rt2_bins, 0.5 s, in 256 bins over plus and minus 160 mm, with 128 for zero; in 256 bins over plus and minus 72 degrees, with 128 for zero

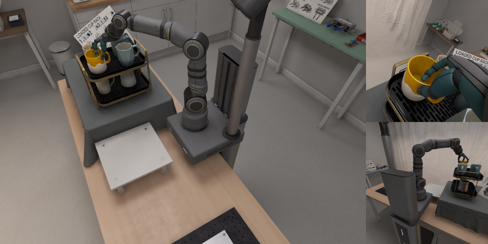R 381 -307 515, 34 12 -93, 40 -92 3, 38, tips 12 29 105, 17 52 104, 4 106 100. Base. Camera 496 692 1095, -32 -59 -74, -88 48 -1

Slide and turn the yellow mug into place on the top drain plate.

0 127 129 125 128 128 131 184 127 122 132 128 128 128 128 136 128 128 128 128
